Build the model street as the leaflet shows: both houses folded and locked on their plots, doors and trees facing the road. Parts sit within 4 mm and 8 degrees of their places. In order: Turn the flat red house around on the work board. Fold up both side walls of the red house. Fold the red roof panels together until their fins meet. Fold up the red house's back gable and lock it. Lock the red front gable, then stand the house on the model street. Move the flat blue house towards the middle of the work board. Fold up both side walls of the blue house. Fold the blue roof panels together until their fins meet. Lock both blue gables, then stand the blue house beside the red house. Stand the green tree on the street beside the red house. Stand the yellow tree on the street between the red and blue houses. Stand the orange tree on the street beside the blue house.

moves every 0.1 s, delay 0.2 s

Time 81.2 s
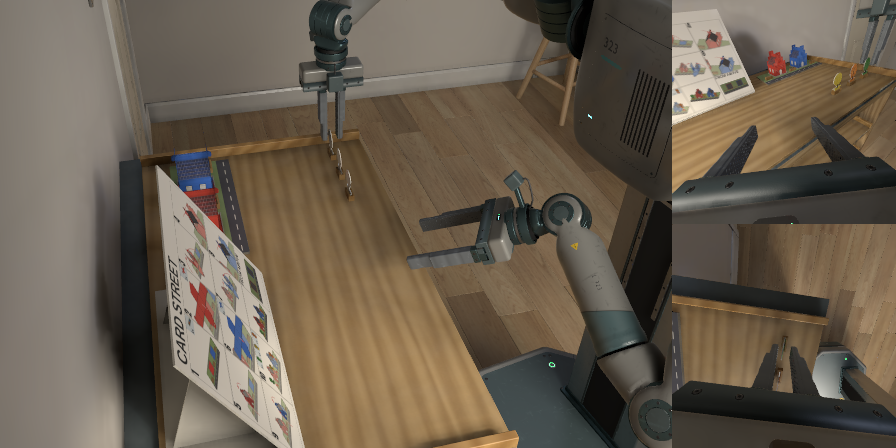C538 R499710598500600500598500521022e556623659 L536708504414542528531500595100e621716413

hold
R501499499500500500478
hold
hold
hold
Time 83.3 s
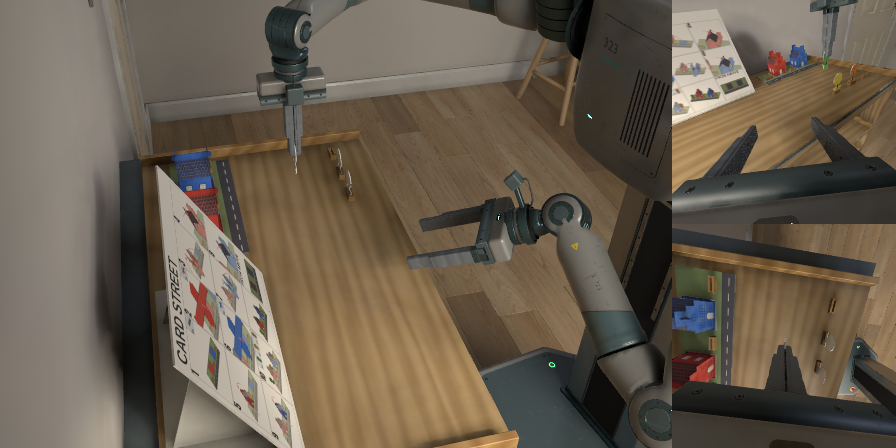C538 R478700567501600500598499521001e527630636 L536708504414542528531500595100e621716413

R465497442e466504441
R465497442e470501441
R465497442
R466498442
R468500447
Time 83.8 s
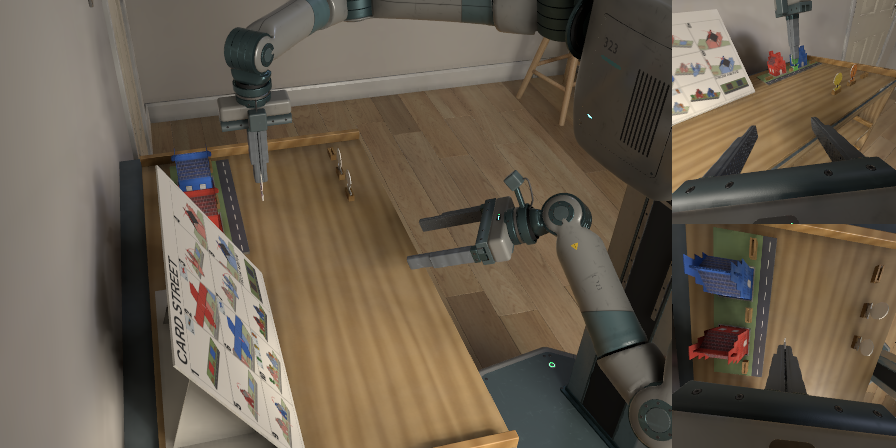C538 R462700542501600500598499521001e511633612 L535708504414542528531500595100e621716413

R473503454
R480505466
R488506479
R495505490
R499503497
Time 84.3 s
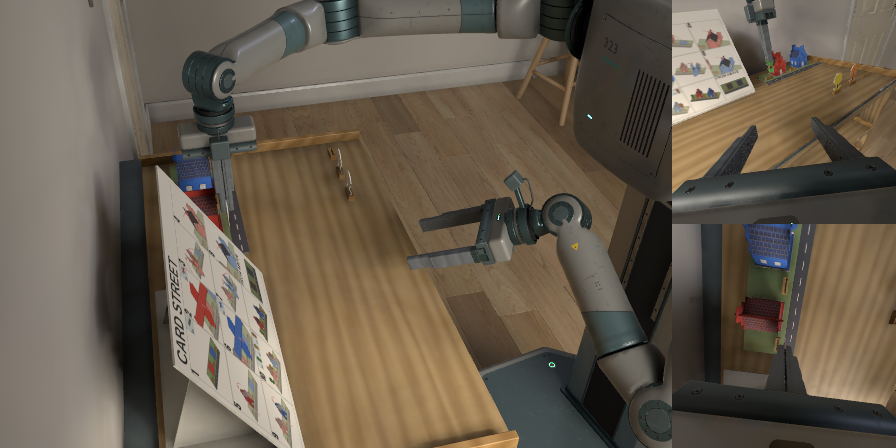C538 R448701521501600500598499521001e502634587 L535708504414542528531500595100e621716413

hold
hold
hold
R501501500
R501503500
R501506500
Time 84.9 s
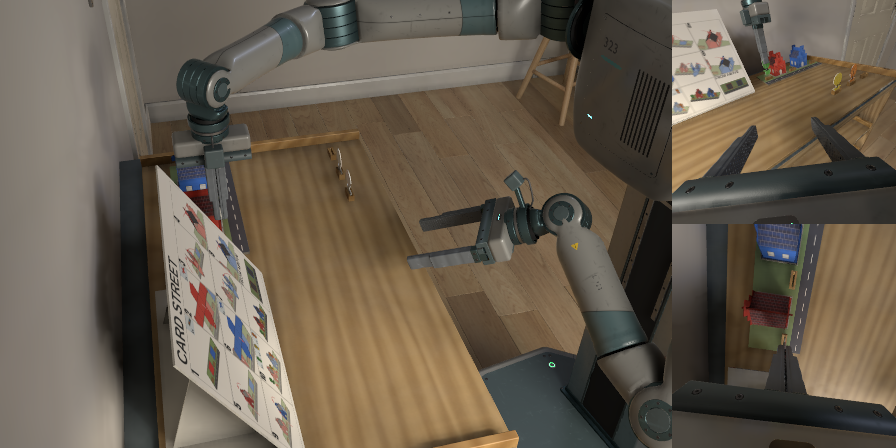C538 R447702519500600500598500521001e501635584 L536708504414542528531500595100e621716413

R501508500
R501510499
R501510499
R501509499
R501507500
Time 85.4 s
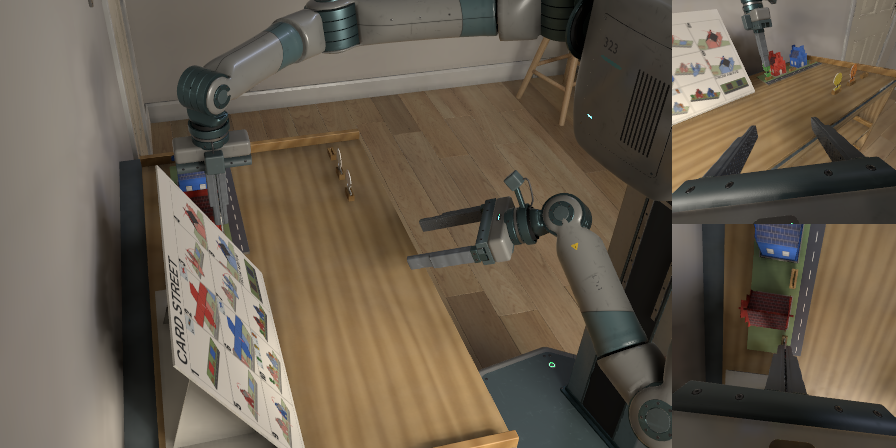C538 R446706519500600500598500521001e501636584 L536708504414542528531500595100e621716413

R501504500
hold
R501500500
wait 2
R501500500500499500517
hold
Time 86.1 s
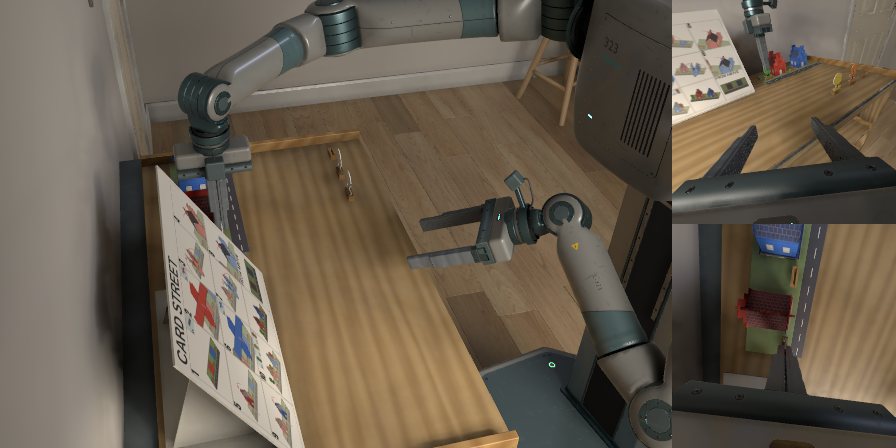C538 R446708519500600500598500521001e502638584 L536708504414542528531500595100e621716413

hold
hold
R502495500
R502490500
R502484500
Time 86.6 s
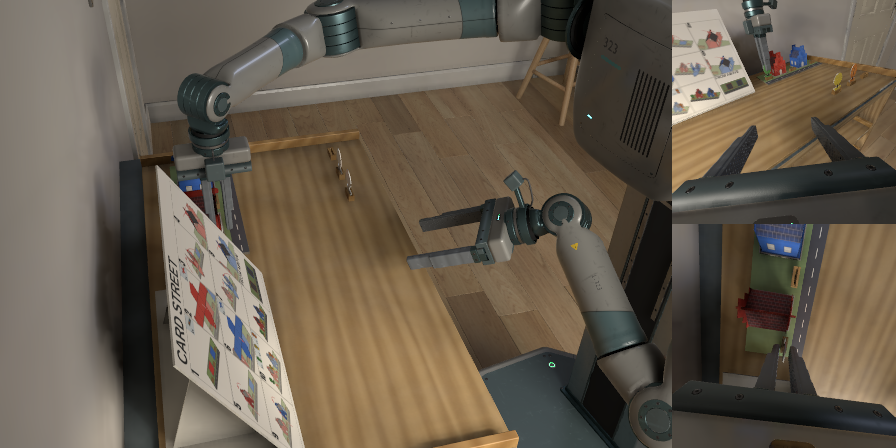C538 R446709519500600500598500522018e502638584 L535708504414542528531500595100e621716413

R501480499
R502473500500500500504e498485500
R505462501
R514458508
R526463516
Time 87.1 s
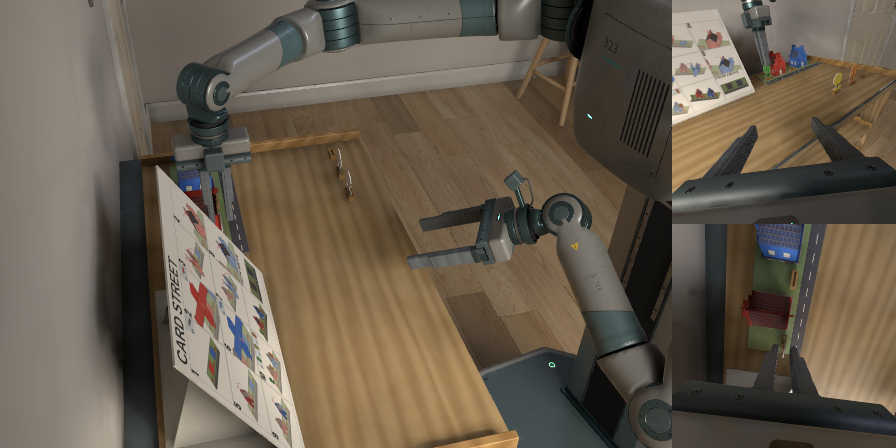C538 R446703519500600500598500522022e501635584 L536708504414542528531500595100e621716413

R539475527
R550487534500501500500
R557495539e519498557
R560499540
R562500540
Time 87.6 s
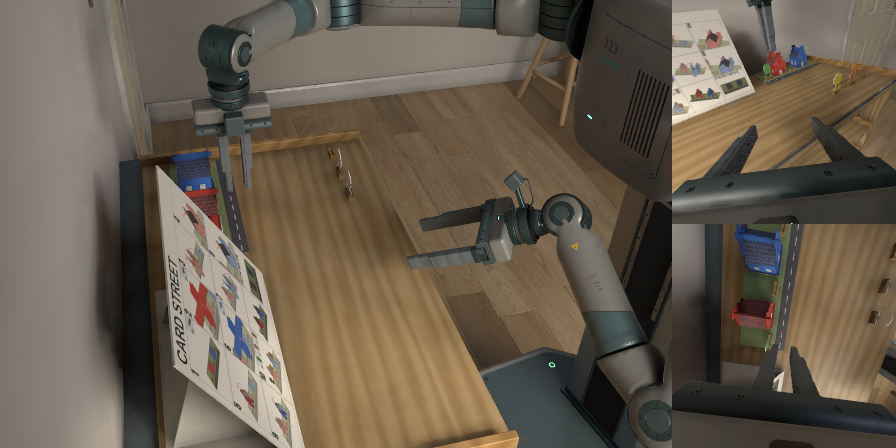C538 R460690528499600500598501521022e506629603 L536708504414542528531500595100e621716413

R562500540
R562503541
R561507541
R559512539
R557516537
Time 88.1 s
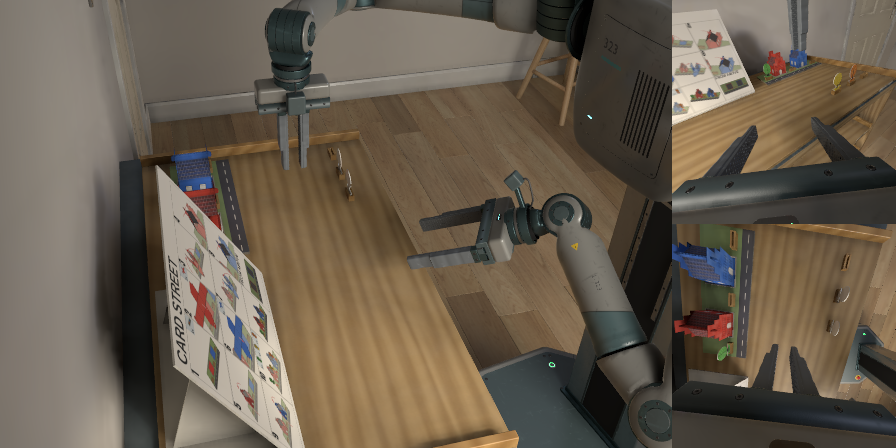C538 R486690545499600500598501521022e519629626 L536708504414542528531500595100e621716413

R549516532
R538514525
R524509515
R513504507
hold
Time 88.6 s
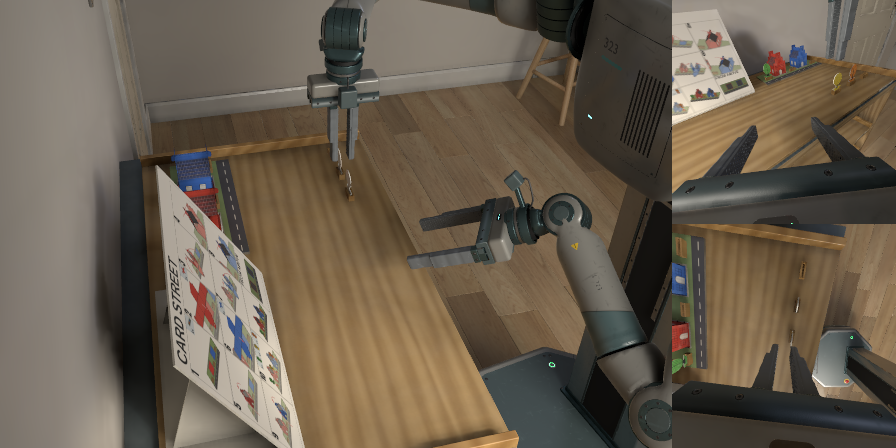C538 R505696558499600500598501521022e530630639 L536708504414542528531500595100e621716413

hold
hold
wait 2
R500511500
R500522500e500506499
R500531500e499507497
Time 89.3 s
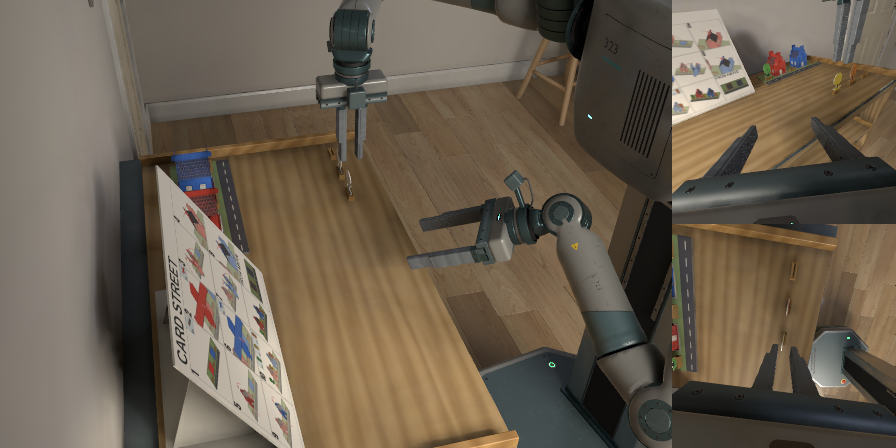C538 R508697559500600500598500521022e532630641 L536708504414542528531500595100e621716413

R500530499
R501523499
R501514499
R501506500
hold
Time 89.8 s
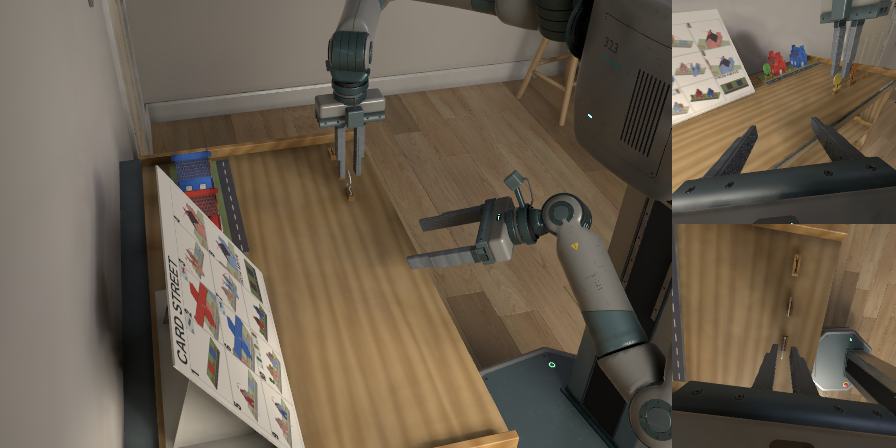C538 R508708559500600500598500521022e532632640 L536708504414542528531500595100e621715413

hold
hold
R501499499500500500478
hold
hold
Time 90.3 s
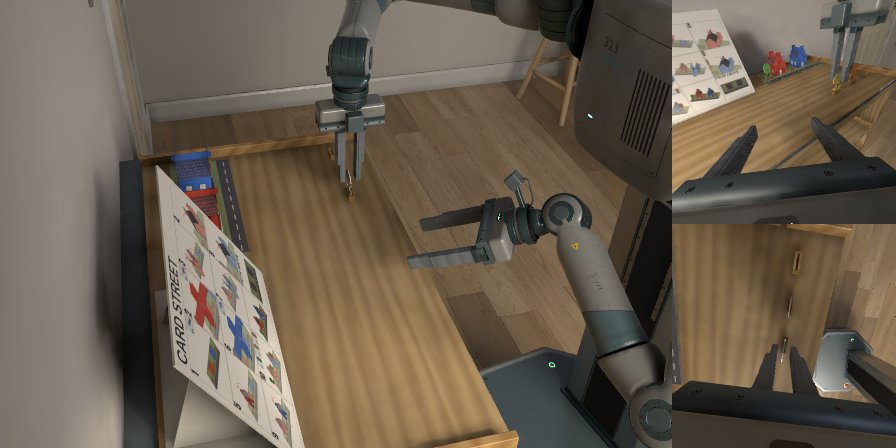C538 R508710560500600500598500521022e532633640 L536708504414542528531500595100e621715413

hold
R501495499
R501490499
R500485499
R499483500
R493482499
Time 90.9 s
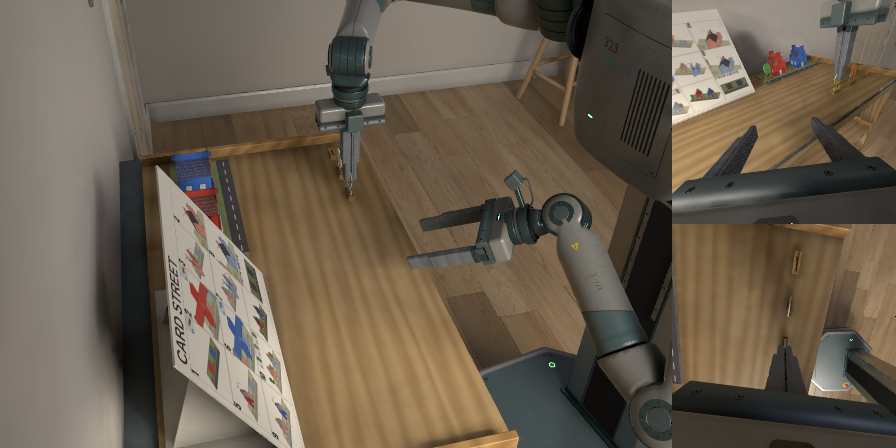C538 R508709559501600500598499521001e531633640 L536708504414542528531500595100e621715413

R484481497
R470483495
R456487493
R444492492
R439496491
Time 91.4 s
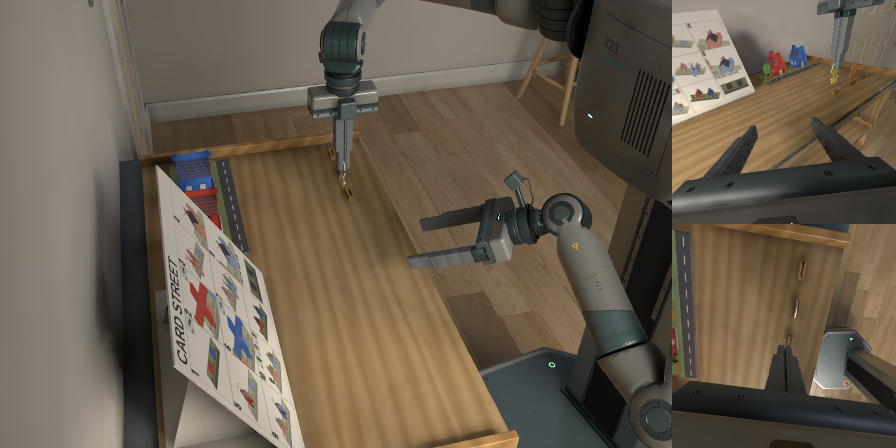C538 R503702559500600500598500521001e530631639 L536708504414542528531500595100e621715413

R436497491
R436498490e476501468
R436497490e476500466
R436497491e477499465
R436497491
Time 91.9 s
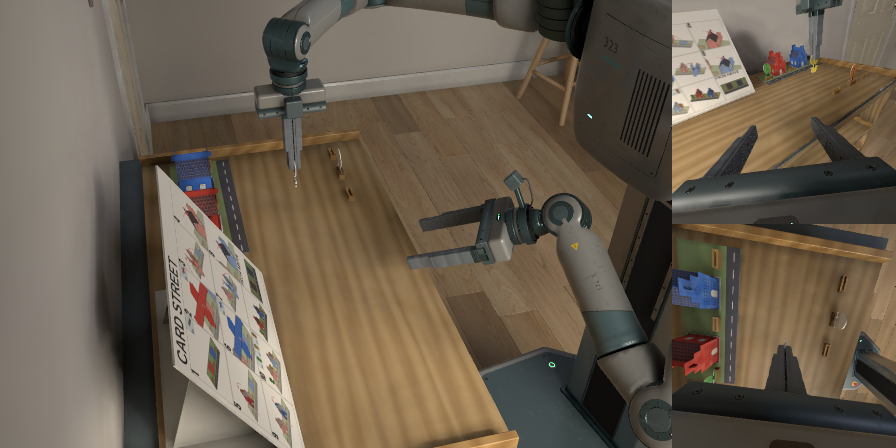C538 R477700556501600500598499521001e521632628 L535708504414542528531500595100e621716413

R436498491
R441500492
R449503493
R463505495
R478507497
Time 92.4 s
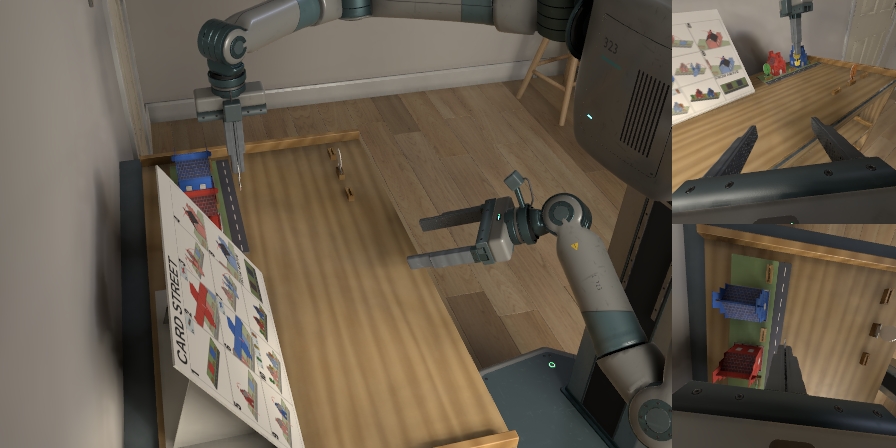C538 R450700553502600500598499521001e510632612 L536708504414542528531500595100e621716413

R490505498
hold
R500500499
hold
hold
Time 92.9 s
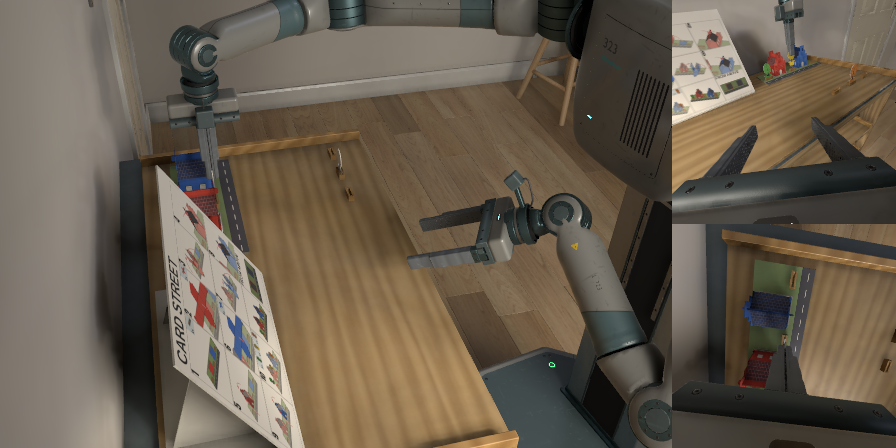C538 R439702552500600500598500521001e507633604 L536708504414542528531500595100e621716413

R502501500
R502503500
R502506500
R501507500
R501509499
R501510499
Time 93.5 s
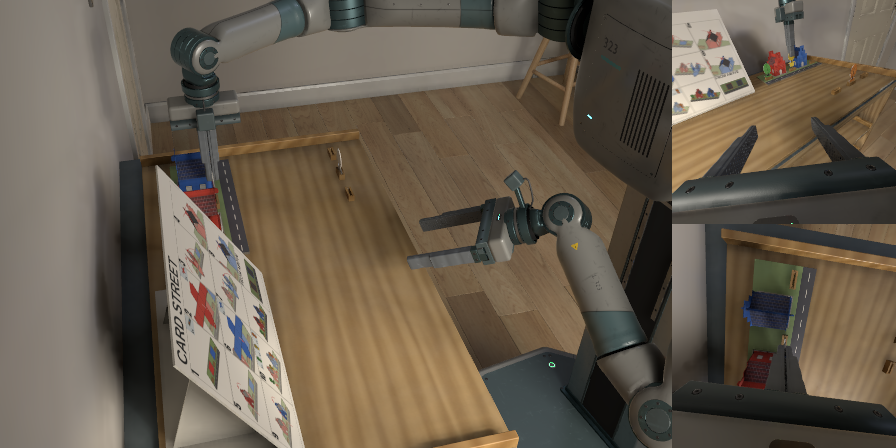C538 R439704552500600500598500521001e507634604 L536708504414542528531500595100e621716413

R502509499
R502508500
R502505500
R501501500
hold
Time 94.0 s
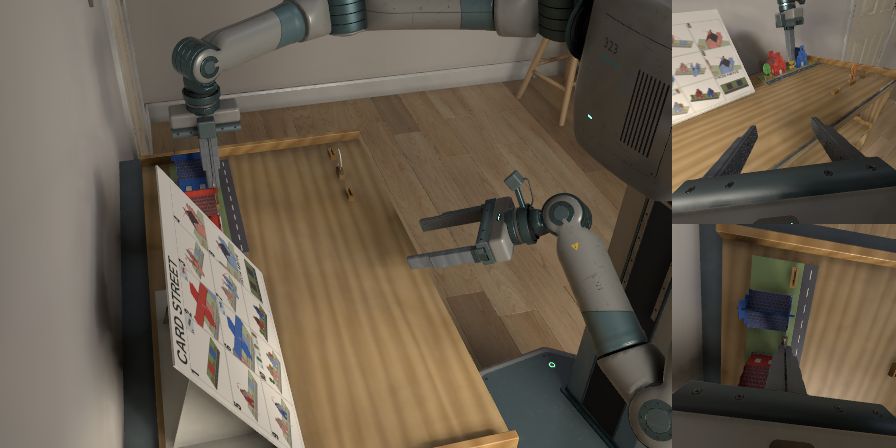C538 R439708552500600500598500521001e507636603 L536708504414542528531500595100e621716413

hold
R501499499500500501517
hold
hold
hold
R502497500
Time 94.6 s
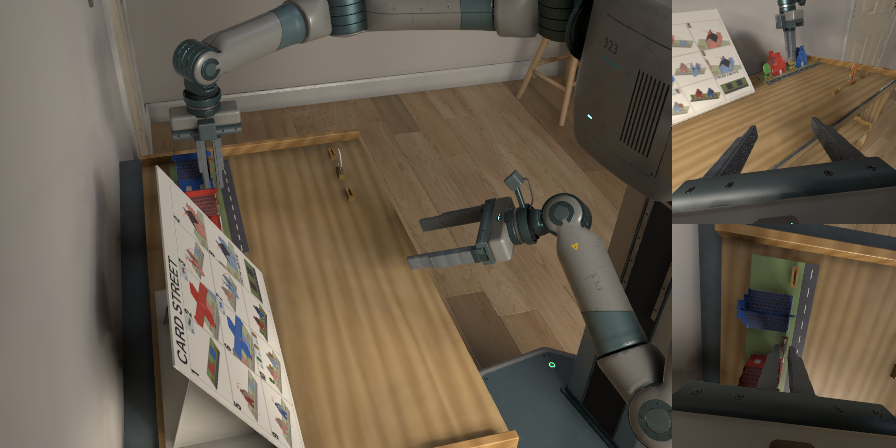C538 R439709552500600500598500521018e507636604 L536708504414542528531500595100e621716413

R502492500
R502487500
R501482499
R502478499500499500504e497488498
R503469500
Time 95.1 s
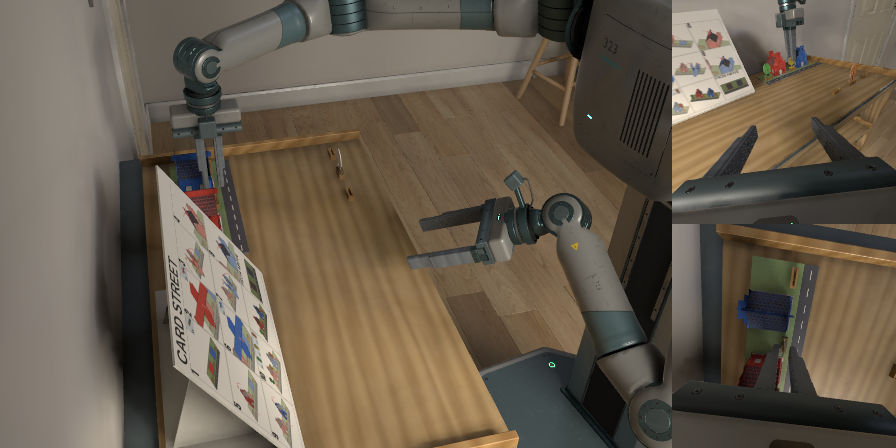C538 R439707552499600500598501521018e507636604 L536708504414542528531500595100e621716413

R508461502
R519460508
R532467514
R547480521
R557490525
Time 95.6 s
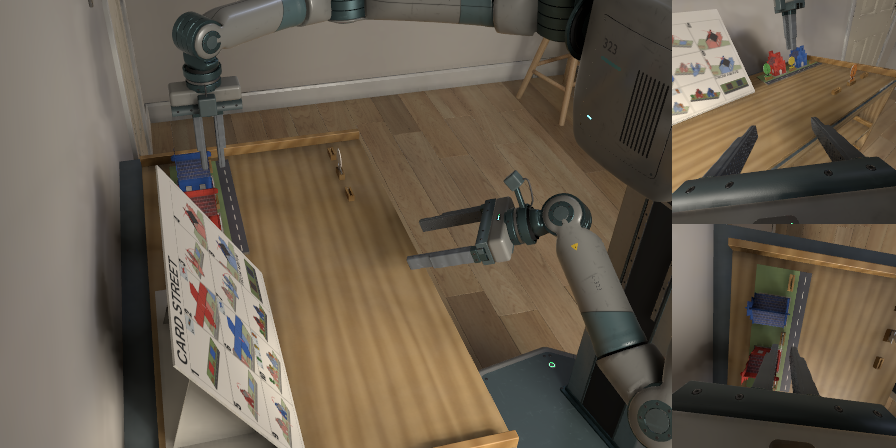C538 R441695553499600500598501522022e508629607 L535708504414542528531500595100e621716413

R563497527500501499500e530496551
R565499528
R566500528
R566502528
R565505528
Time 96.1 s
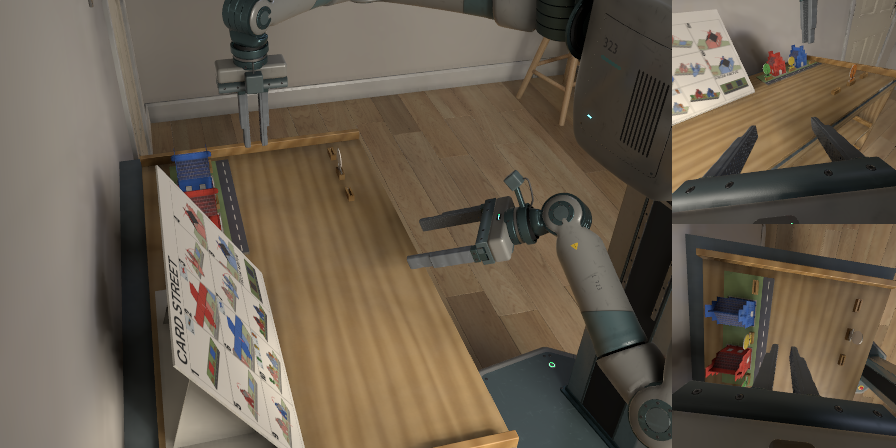C538 R466690564499600500598501521022e523627631 L536708504414542528531500595100e621715413

R564510527
R561514526
R557517524
R546515519
R533512513
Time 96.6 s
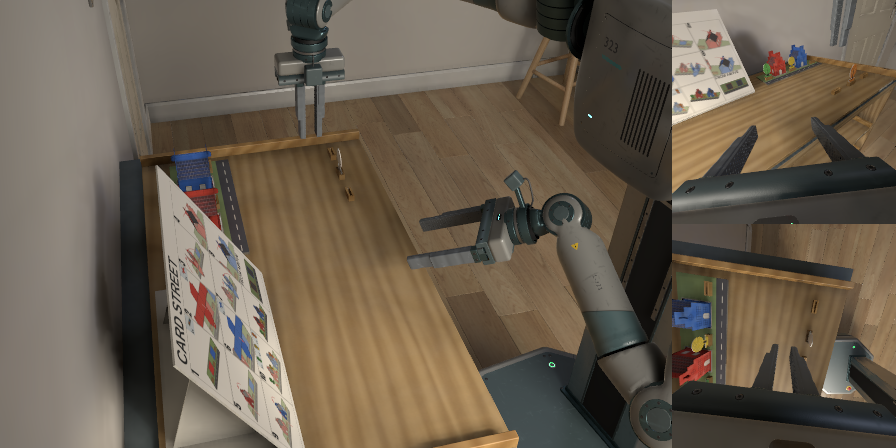C538 R491693574499600500598501521022e536626645 L536708504414542528531500595100e621715413

R518506507
hold
hold
hold
hold
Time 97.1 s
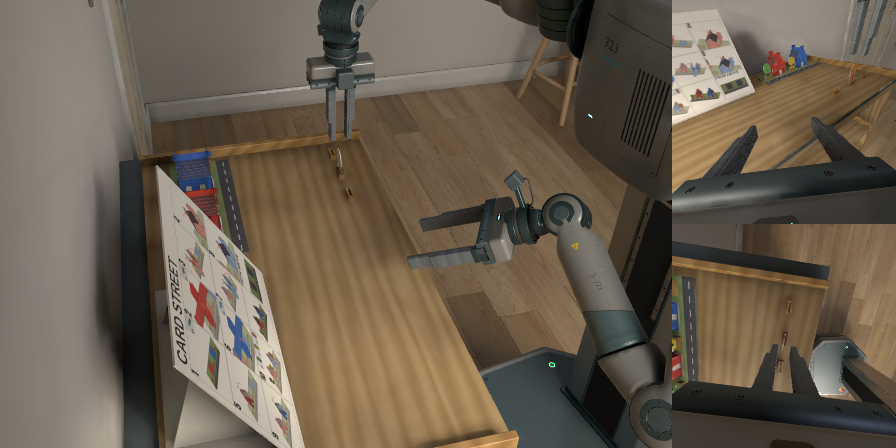C538 R504697579500600500598500521022e546625652 L536708504414542528531500595100e621715413

R502510500
R502522500
R502531500
R501530500
R501522500
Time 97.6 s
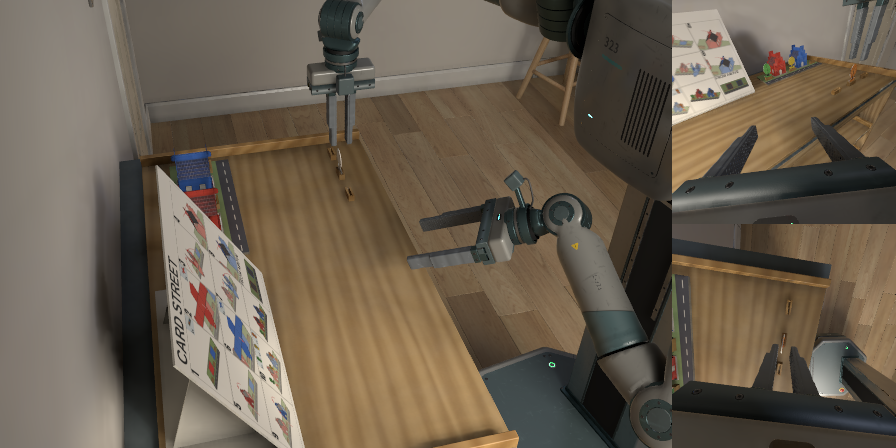C538 R504702579500600500598500521022e546625652 L536708504414542528531500595100e621715413

R501513500
R501506499
hold
hold
hold
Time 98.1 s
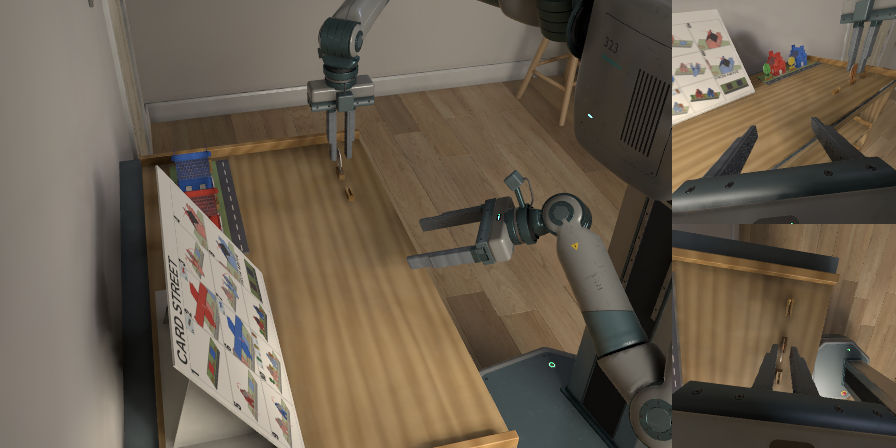C538 R504710579500600500598500521022e545628652 L536708504414542528531500595100e621715413

R501499500500500500478
hold
hold
hold
R501495499
R501490499
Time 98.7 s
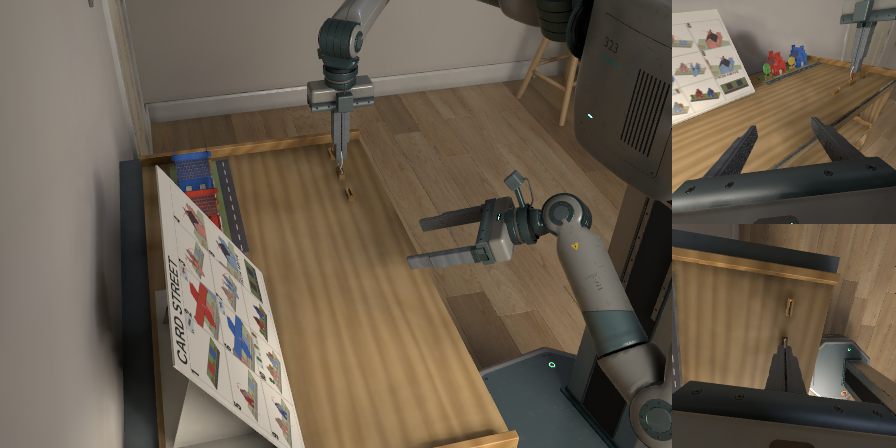C538 R504710579500600500598500521001e545628652 L536708504414542528531500595100e621715413

R501485499
R500483500
R493482500
R482481501
R467483502
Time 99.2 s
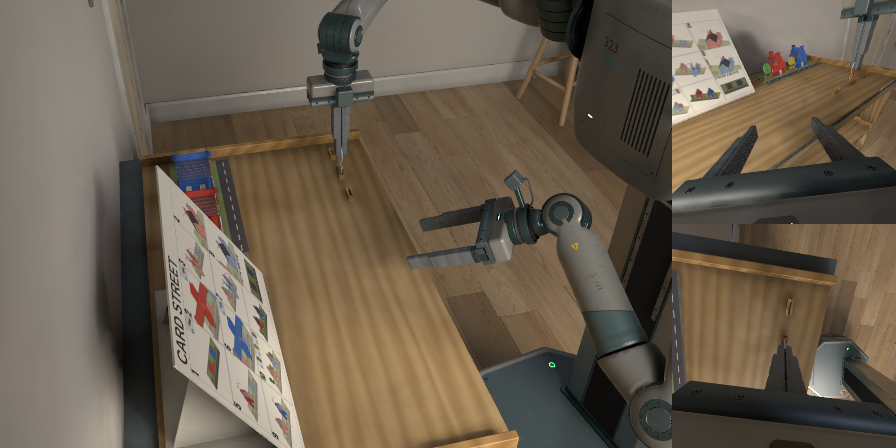C538 R504706579500600500598500521001e545627652 L536708504414542528531500595100e621715413

R452487502e480499485
R442493502
R436496503
R434497503
R433497503
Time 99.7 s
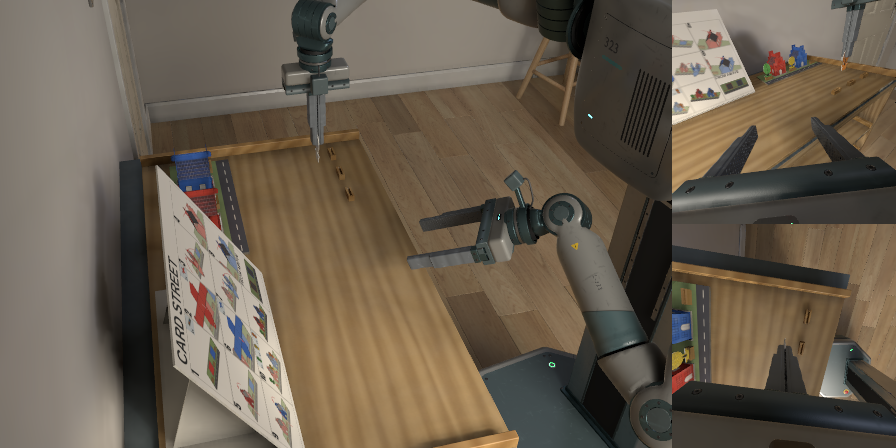C538 R486701581501600500598499521001e537627646 L536708504414542528531500595100e621716413

R433497503
R434497503
R434498504
R434498504
R438500503
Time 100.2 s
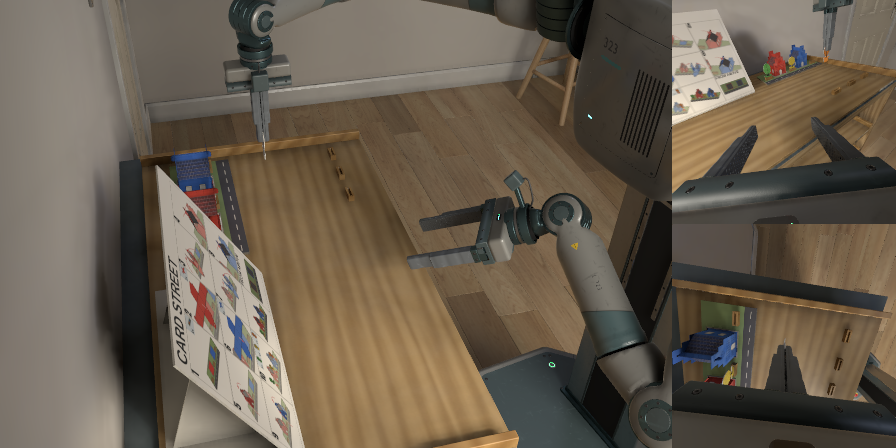C538 R457700583501600499598499521001e524630632 L536708504414542528531500595100e621716413

R447502502e473502456
R461505502e479500464
R477506502
R489506501
hold
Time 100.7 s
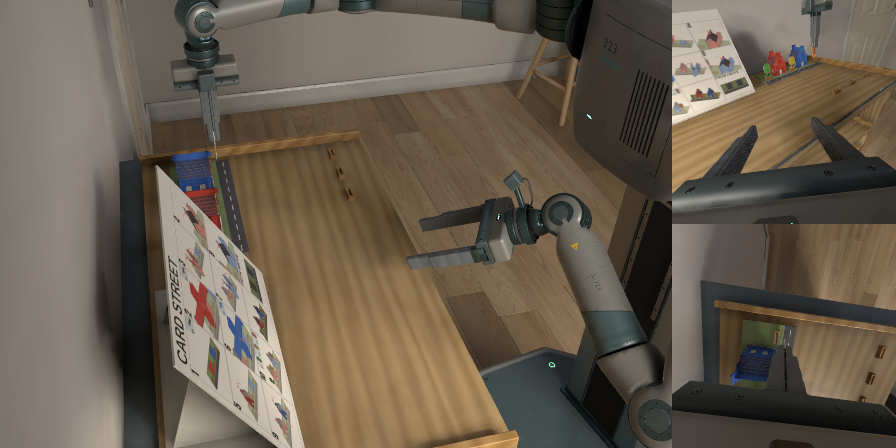C538 R435701585501600499598499521001e513630618 L535708504414542528531500595100e621716413

hold
hold
hold
R501500500
R501502500
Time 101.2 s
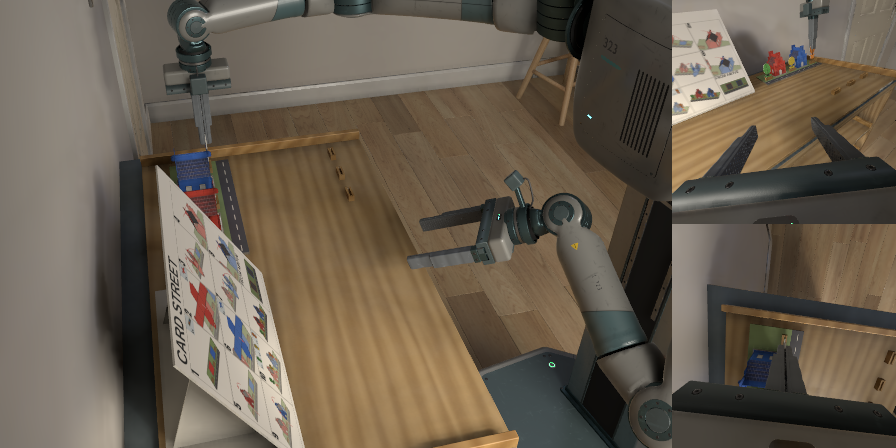C538 R432703585500600500598500521001e512631615 L536708504414542528531500595100e621716413

R501505499
R501508499
R502509499
R502510500
R501509500
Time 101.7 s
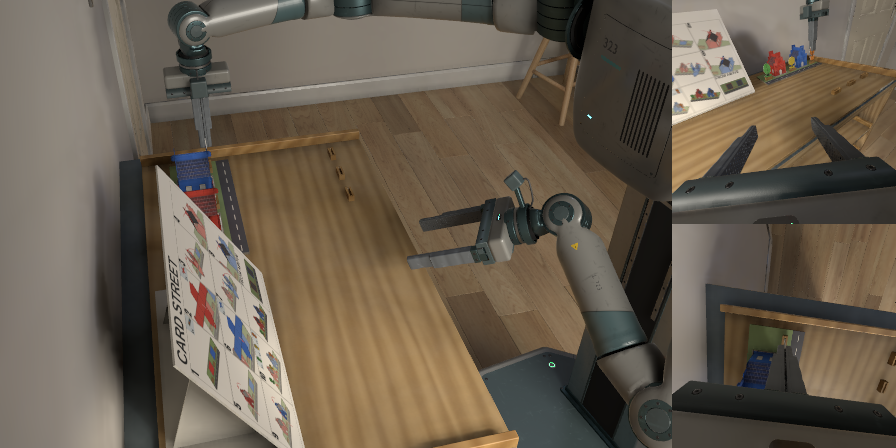C538 R432705585500600500598500521001e512632615 L536708504414542528531500595100e621716413

R501507500
R501504499
hold
hold
hold
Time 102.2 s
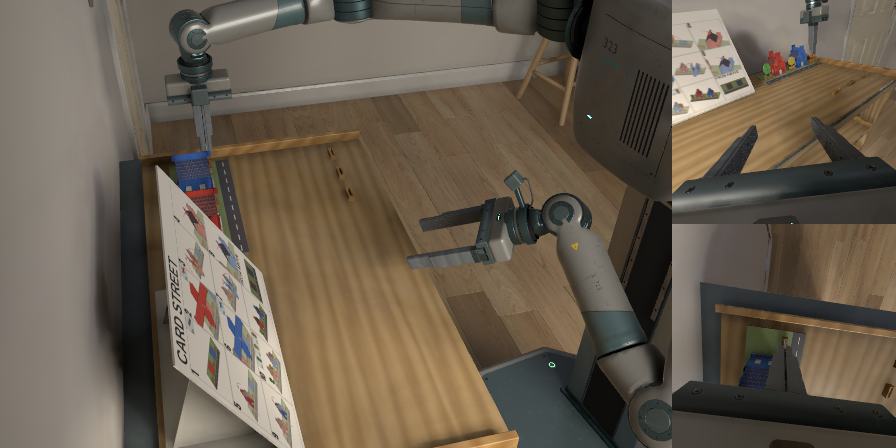C538 R432709585500600500598500521001e512634614 L536708504414542528531500595100e621716413

R502499500500500500517
hold
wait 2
R501495499
R501489499
R502483500
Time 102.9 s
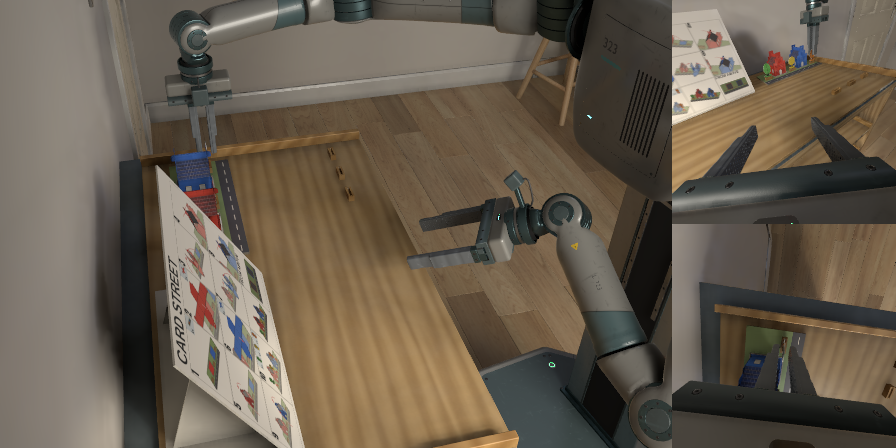C538 R432709585500600500598500521018e512634614 L536708504414542528531500595100e621716413

R503479500
R508473503500500500522
R518465506
R531459512
R544456518
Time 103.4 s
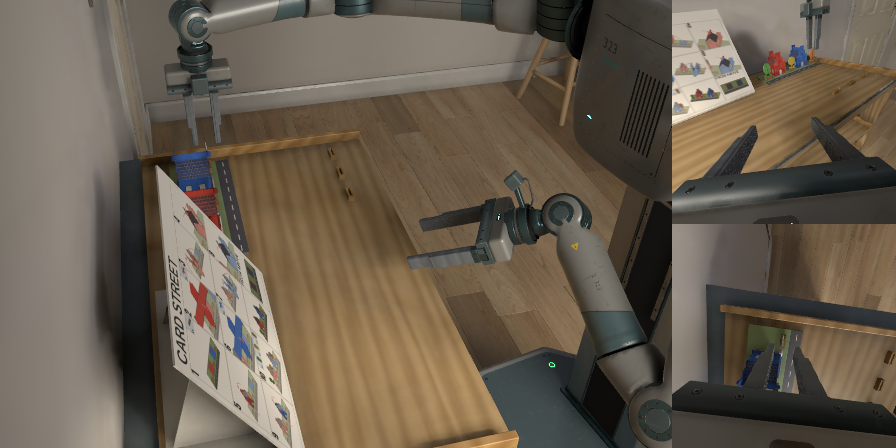C538 R433701585500600500598500521040e512631616 L535708504414542528531500595100e621716413

R552456522e532482548
R556458523e535482547
R551465520
R540473515
R526482509
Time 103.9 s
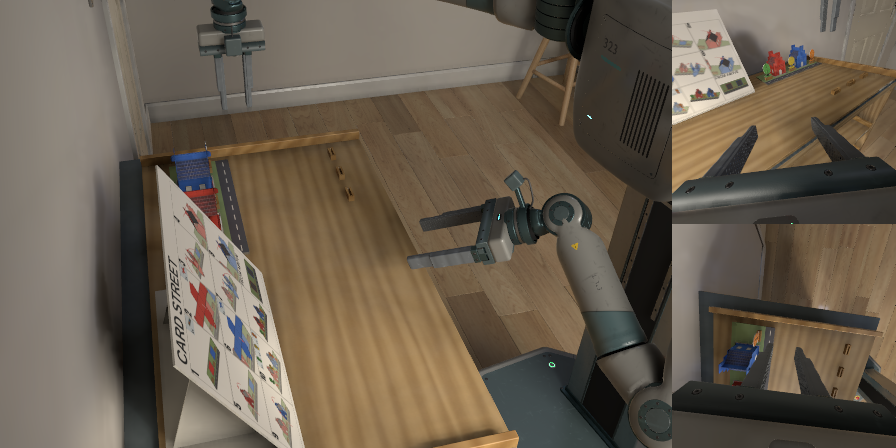C538 R452684593499600500598501521040e524624633 L536708504414542528531500595100e621716413

hold
hold
hold
R502498500500500500500
hold
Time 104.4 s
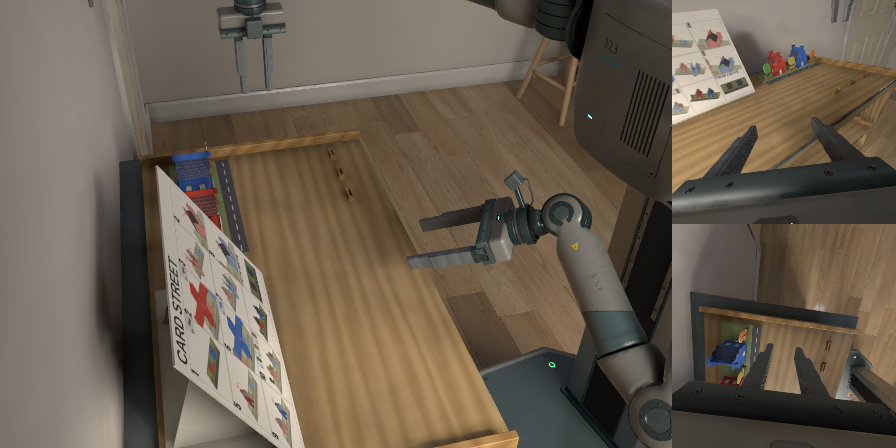C538 R460678596500600500598500521040e532622641 L535708504414542528531500595100e621716413

hold
hold
hold
R501499499
hold
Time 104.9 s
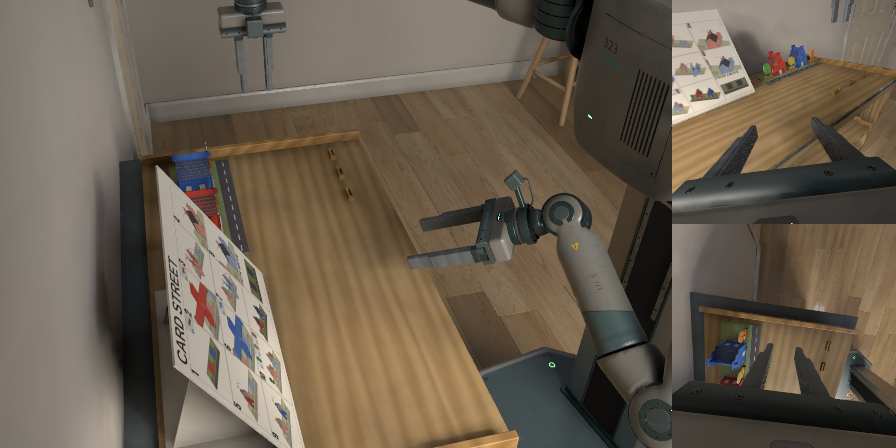C538 R460678596500600500598500521040e532622641 L536708504414542528531500595100e621716413

hold
hold
hold
hold
hold
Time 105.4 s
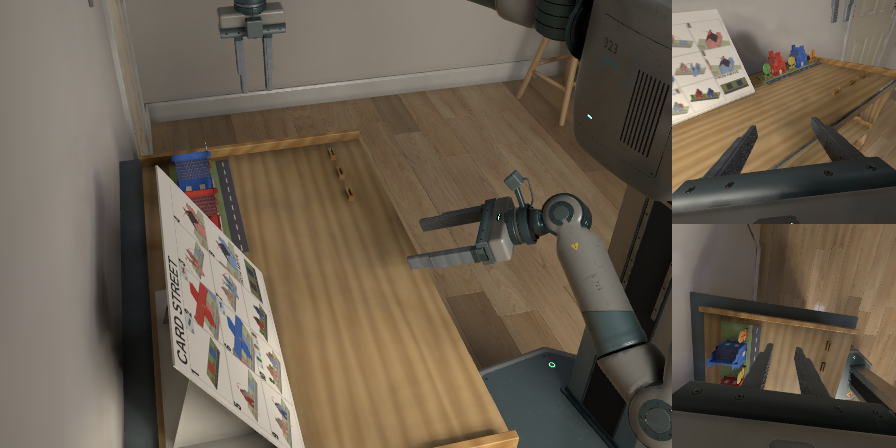C538 R460678596500600500598500521040e532622641 L536708504414542528531500595100e621716413

done
